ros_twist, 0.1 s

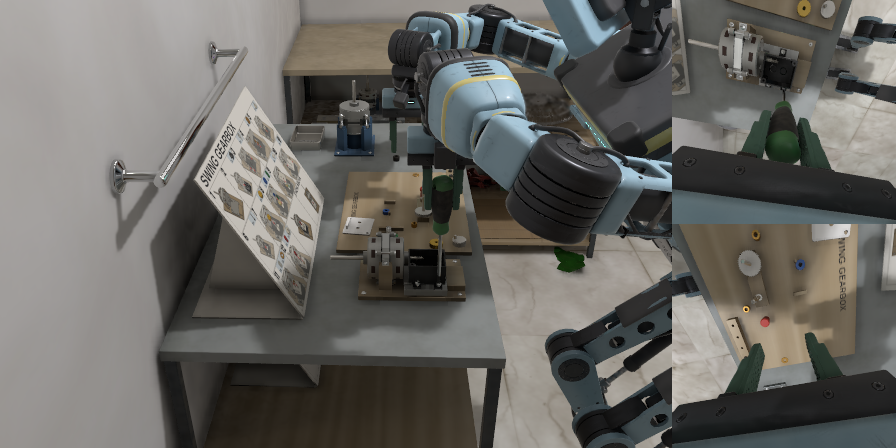R 482 -269 126, 0 0 -100, 100 -6 0, 52. L 459 97 194, -1 0 -100, -100 7 1, 33. Base. Camera 596 1053 721, 3 -86 -51, -100 -2 -3

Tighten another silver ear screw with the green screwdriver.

right_twist: {linear: {x: 0.000, y: 0.000, z: 0.000}, angular: {x: 0.00, y: 0.00, z: 0.00}}
right_gripper: {position: 0.052}
left_twist: {linear: {x: 0.004, y: -0.009, z: 0.002}, angular: {x: 0.00, y: -0.01, z: 2.01}}
left_gripper: {position: 0.000}
cmd_vel: {linear: {x: 0.000, y: 0.000}, angular: {z: 0.00}}
